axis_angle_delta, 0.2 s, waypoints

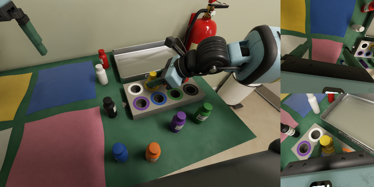R 525 -125 61, 41 58 -70, 82 -57 0, 35. L 537 227 221, 0 0 -100, 0 -100 0, 110. Base. Head -12 52. Camera 221 -16 389, 60 -13 -79, -21 -98 0

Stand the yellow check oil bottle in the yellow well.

right position: 0.0 0.0 -0.1; gripper: 2.4
left position: 0.0 0.0 0.0
